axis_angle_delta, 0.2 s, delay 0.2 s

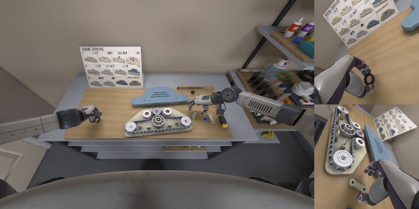R 507 -246 73, 0 0 -100, 48 88 0, 62, tips 15 8 124, 24 85 126, 6 86 125, -10 40 66, -21 39 59. L 448 356 77, 0 1 -100, -98 -19 0, 29, tips 15 -23 124, 24 -67 125, 6 -68 125, -10 -43 56, -22 -41 51. Base. Head 0 54. Camera 122 0 676, 58 0 -81, 0 -100 0

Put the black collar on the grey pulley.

right position: 0.0 0.0 0.0; gripper: 6.2; thumb: 0.0 0.0 0.0; index: 0.0 0.0 0.0; middle: 0.0 0.0 0.0; ring: 0.0 0.0 -0.1; little: 0.0 0.0 0.0
left position: 1.9 -9.8 1.4; rotation: -0.04 0.00 -1.00 10.3; gripper: 1.5; thumb: 0.1 -1.2 -0.3; index: -0.1 0.6 -0.2; middle: 0.0 0.6 -0.2; ring: 0.0 0.0 0.0; little: 0.1 0.1 0.1
base: 0.0 0.0 0.0
head: -0.1 0.0
